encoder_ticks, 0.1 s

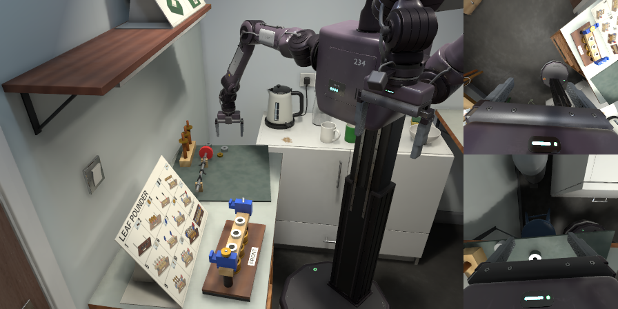R joints 55 98 -137 70 -9 24 33, 58 -696 62, 0 0 -100, -74 68 0, 110. L joints -12 146 29 101 -83 55 126, 431 297 576, 0 0 -100, 0 -100 0, 110. Torso joints 945. Base. Camera 1044 599 930, -52 -68 -52, -78 63 -4
2677,3160,485,2845,1948,2321,2427,110,1914,3714,2376,3195,1107,2671,3481,110,945,0,0,2048

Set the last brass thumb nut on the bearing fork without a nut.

2677,3146,467,2835,1969,2323,2444,110,1913,3714,2376,3194,1107,2671,3481,110,945,0,0,2048
